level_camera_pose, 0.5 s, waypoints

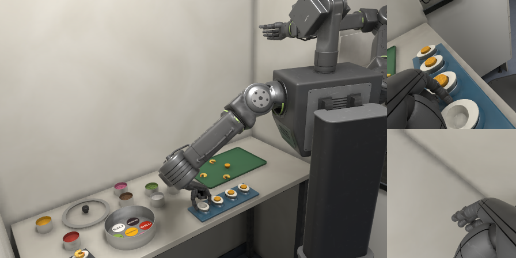R 273 216 1468, -94 2 34, 33 25 91, 81, tips 13 -10 103, 18 89 104, 3 90 105, -11 90 102, -24 88 86. L -10 838 1149, 15 95 -26, -85 0 -52, 30, tips 12 -10 104, 12 -69 105, 6 -37 55, -8 -35 50, -18 -35 45. Base. Camera 871, -2 40 91, 100 6 0
R568554617406502534533525591081t500500500i500500500m500500500r500500500l500500500 L498710537515595474415500448030t500500500i500500500m500500500r500500500l500500500 B500500500

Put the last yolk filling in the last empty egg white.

L498701539515595474415500448025t500497500i500505500m500501506r500501505l501502506
